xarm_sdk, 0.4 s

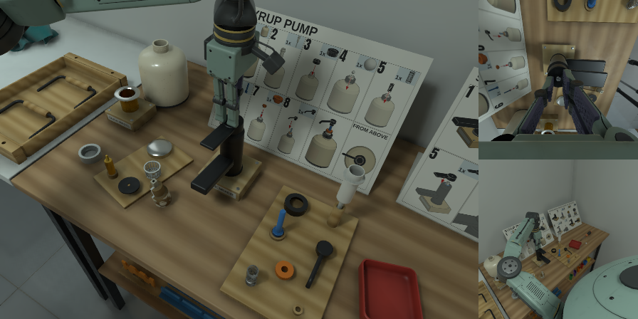R 780 -122 184, 0 0 -100, -99 -17 0, 16. Camera 384 -428 589, 56 39 -73, 62 -78 5
arm.set_servo_cartesian([780.3, -122.4, 184.3, 180.0, 0.0, -80.3])
arm.set_gripper_position(114)

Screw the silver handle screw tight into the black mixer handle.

arm.set_servo_cartesian([780.3, -122.4, 183.3, 179.9, 0.1, -80.3])
arm.set_gripper_position(1)
